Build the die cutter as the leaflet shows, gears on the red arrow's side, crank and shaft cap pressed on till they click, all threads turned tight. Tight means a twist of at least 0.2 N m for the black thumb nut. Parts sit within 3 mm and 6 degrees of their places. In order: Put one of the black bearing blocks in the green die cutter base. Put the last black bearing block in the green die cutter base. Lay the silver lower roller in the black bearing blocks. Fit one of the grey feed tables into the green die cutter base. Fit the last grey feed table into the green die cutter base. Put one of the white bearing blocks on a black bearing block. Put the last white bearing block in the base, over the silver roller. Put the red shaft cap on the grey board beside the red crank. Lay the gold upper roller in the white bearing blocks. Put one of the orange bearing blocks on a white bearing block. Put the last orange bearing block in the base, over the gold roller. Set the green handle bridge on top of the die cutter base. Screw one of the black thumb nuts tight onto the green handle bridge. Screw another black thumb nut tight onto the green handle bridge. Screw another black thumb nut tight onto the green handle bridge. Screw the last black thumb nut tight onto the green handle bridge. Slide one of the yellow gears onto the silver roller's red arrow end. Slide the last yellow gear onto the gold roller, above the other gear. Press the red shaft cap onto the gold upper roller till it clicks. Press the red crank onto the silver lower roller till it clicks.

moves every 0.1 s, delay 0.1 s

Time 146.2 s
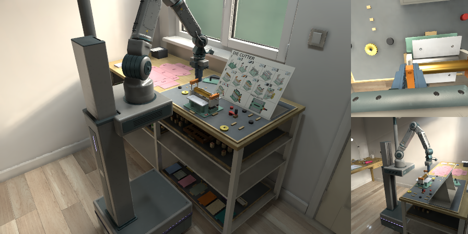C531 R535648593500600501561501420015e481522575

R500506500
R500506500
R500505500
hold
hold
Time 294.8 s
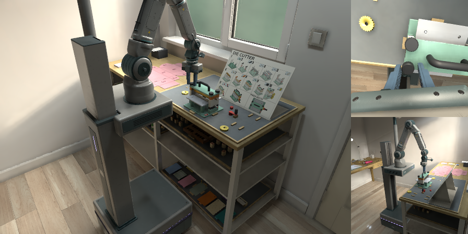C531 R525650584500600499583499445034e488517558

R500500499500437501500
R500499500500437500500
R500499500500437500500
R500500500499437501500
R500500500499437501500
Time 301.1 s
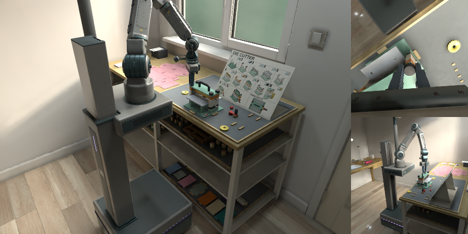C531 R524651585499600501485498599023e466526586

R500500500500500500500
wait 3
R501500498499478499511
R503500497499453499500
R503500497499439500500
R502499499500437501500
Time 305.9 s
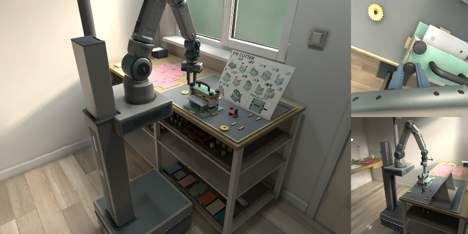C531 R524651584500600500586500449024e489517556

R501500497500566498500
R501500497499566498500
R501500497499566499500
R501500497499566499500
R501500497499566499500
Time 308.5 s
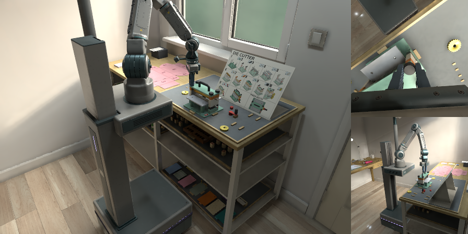C531 R524651585499600501486499599024e466526587

hold
hold
R500500500500500500500
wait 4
R501500498499478499510
R501500497499454500500
R501500497500440500500
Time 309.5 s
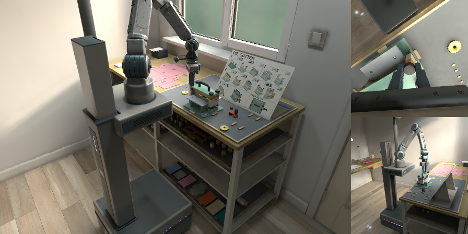C531 R524651585500600501476499597028e467526586

R501499499500438501500
R500499500500437501500
R500500501500437501500
R500500500500437501500
R500500500500437500500
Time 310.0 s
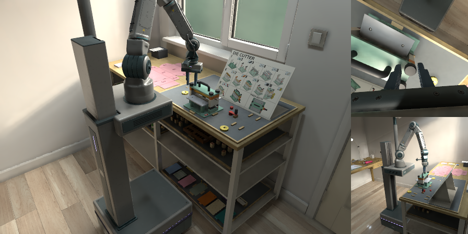C531 R524651584500600500403500524034e474521576

R500500500500437500500
R500500500499437501500
R500500500499438501500
R500500500500438501500
R500500499500437501500
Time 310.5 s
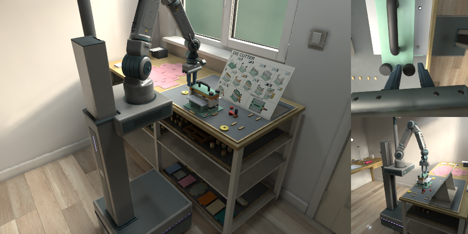C531 R524651584501600500435500424034e480518567

R500500499500437501500
R500500500499437501500
R499500500499438501500
R500500500500438501500
R500500500500438501500
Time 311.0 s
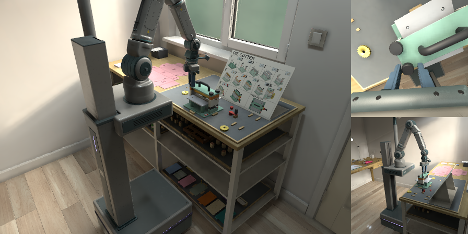C531 R524651584501600499538499408034e486517561

R500500500500437501500
R500500500500437501500
R500500499500437500500e507500491
R500500499500438500500
R499500500499437501500
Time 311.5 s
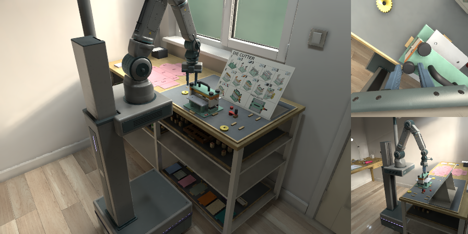C531 R525651583501600499600499492034e491517554

R500500500499437501500
R501500500500437501500
R500500500500438501500
R500500500500438501500
R500500500500437500500
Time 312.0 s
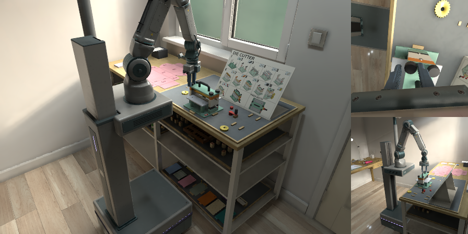C531 R524651583500600499552501585034e496518548

R500500500500437500500
R500500500500437501500
R501500500499438501500e512505487
R501500500500442501466
R499500500500462501500
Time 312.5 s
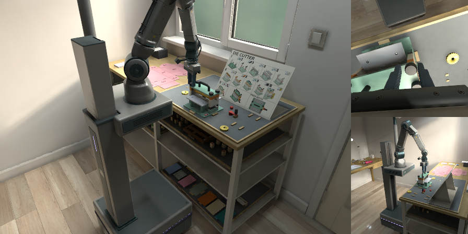C531 R525651583501600498447502585034e501520541

R500500500500484500500
hold
hold
hold
R502500498500525500500
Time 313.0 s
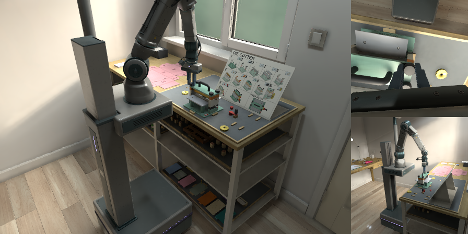C531 R524651583501600498421502562023e503521539

R502500497500548499500
R502500497500560499500
R502500497500561499500
R502500497500562499500
R502500497499562499500
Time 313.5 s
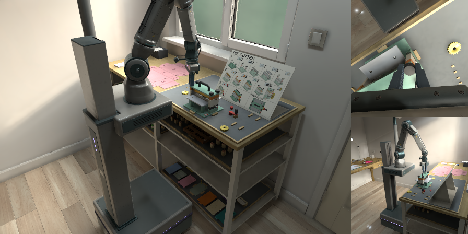C531 R524651584500600499491501600023e499519544

R502500497499562499500
R502500497499561499500
R502500497499561499500
R502500496499562499500
R502500496499562499500
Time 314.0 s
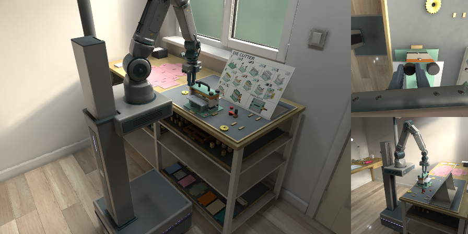C531 R524651584500600500581500558023e494518550

R501500497499561499500
R501500496499561498500
R501500496499562498500
R501500496499562499500
R501500496500562499500
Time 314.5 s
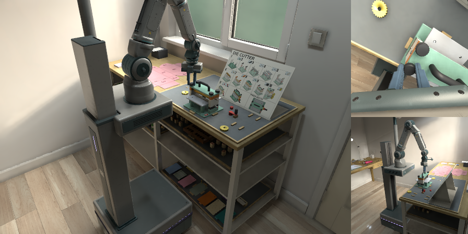C531 R524651584500600500591500459023e490517556

R501500496499561499500
R501500497499561499500
R500500497499562499500
R500500497499562499500
R500500497499561499500
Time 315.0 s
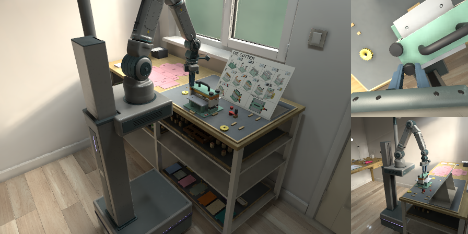C531 R524651584500600500510500401023e485518562

R500499497499559499500
R500499497499551499500
R501499497499542499500
R501499497499536499500
R501499498500534499500
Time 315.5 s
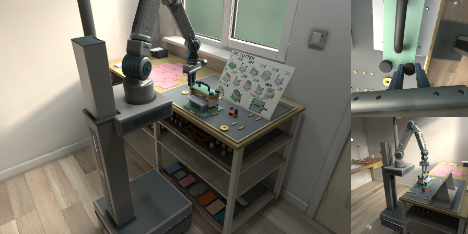C531 R524651584500600500436500423023e481518567

R501499498500534499500
R501499498500534499500
R501499498500534499500
R501499498500534499500
R501499498500534499500
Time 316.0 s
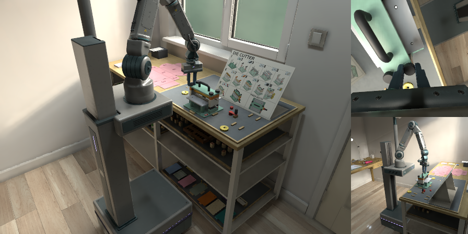C531 R524651584500600500403500475023e478519571

R501499498500534499500
R501499498500535499500
R501499498500534499500
R500500500500490500500
hold
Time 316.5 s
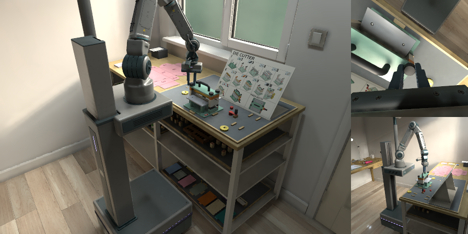C531 R524651584500600501403500526023e474521575

hold
hold
hold
R500500500500511500500
R500500500500521500500
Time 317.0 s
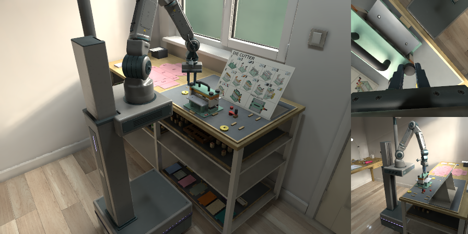C531 R524651584500600501400500505023e476520574

R500500500500519500500
hold
hold
hold
R501500500500501500511
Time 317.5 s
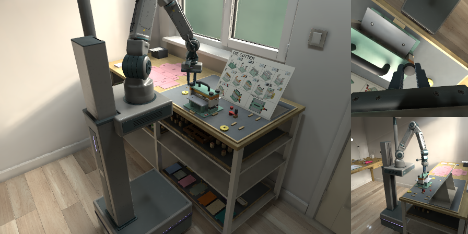C531 R524651584499600501403499524023e474521576

hold
R500500499500501500500
hold
hold
hold
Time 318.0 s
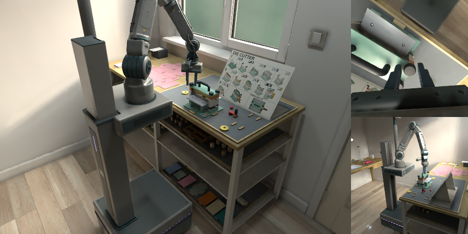C531 R524651584499600501403499525034e475521576

R500488501
R501474500
R503460497500498500500
R507457489498495499505
R517472474496488499500
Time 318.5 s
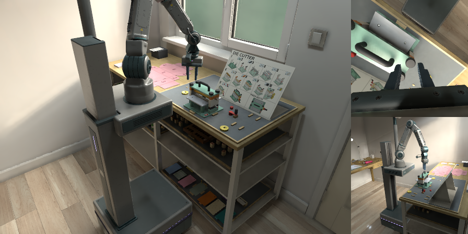C531 R525640583499600501403499523035e469517570

R525493459493482498503
R531509451492478498500
R531515450492477498504
R530518450493478498500
R530520451493478498503
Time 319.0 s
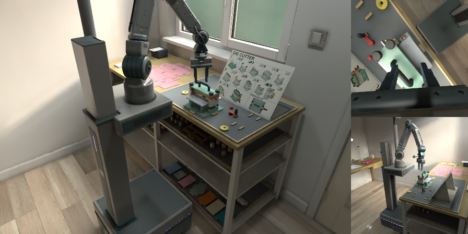C531 R537639561504599490401503490046e474515564

R531521452493478497500
R531521453493478497503
R530521453493478497500
R529523454493479497504
R528526456493480497500
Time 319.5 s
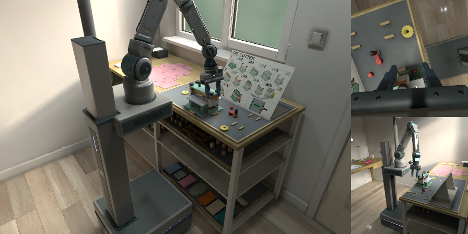C531 R551650536515597481412504453056e492521563

R527529458494480498500
R524534463495483498500
R520537469496486498500
R513534481497491498500
R506527491
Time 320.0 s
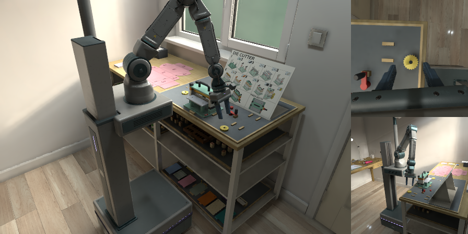C531 R563666517524594477430501429056e515531551

R501515498500498500500
R500505500500499500500
R500500500
hold
hold
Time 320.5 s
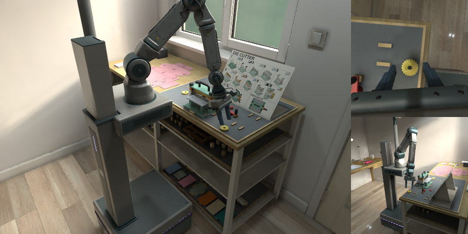C531 R564672516525594477432501427056e521536549

R500508500
R500516500
R501522500
R501522500
R499517499
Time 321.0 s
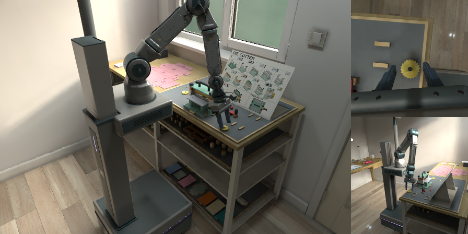C531 R564678516525594477432500427056e525540549

R499510500
R500504500
hold
hold
R500500500500500500460
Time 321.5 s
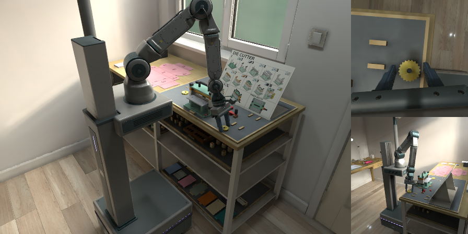C531 R564682515525594477432500427056e529544549

R500500500500500500460
R500500500500500500460
R500499500500500500490
R500499500500500500490
R500500500500500500490
hold
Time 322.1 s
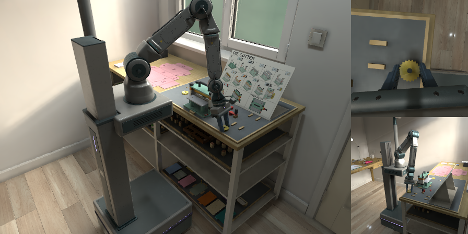C531 R564682515525594477432500427041e529544549

hold
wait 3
R500491502502500502500
R499484504505501504500
R499486509511501510500
R498494515518501517500e500490440
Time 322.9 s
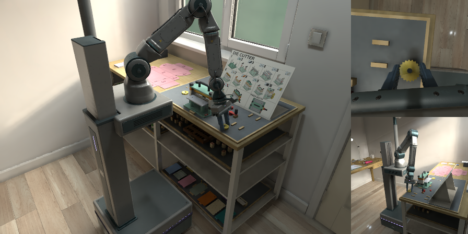C531 R564679516523595480431501427041e527541546

R499497519524501522500e505500430
R499497523529502525500e510513430
R498496526531502527500e515526435
R498495527533502528500e520538444
R498494527533502529500e523548453
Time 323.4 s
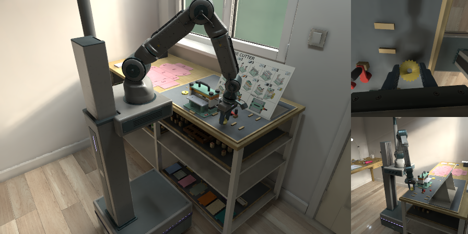C531 R563676526488597521428506430041e529543516

R498493528533502529500
R497492528532502528500
R495492529531502527500
R493492528527502524500
R492494525520501517500
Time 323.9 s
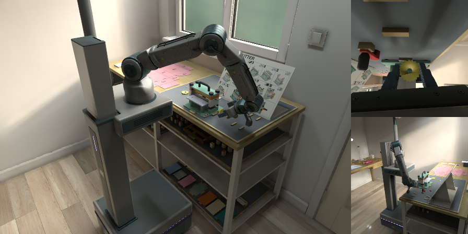C531 R563672540453557568423510437041e539569498

R492496518511501510500
R494499510505500504500
hold
hold
hold
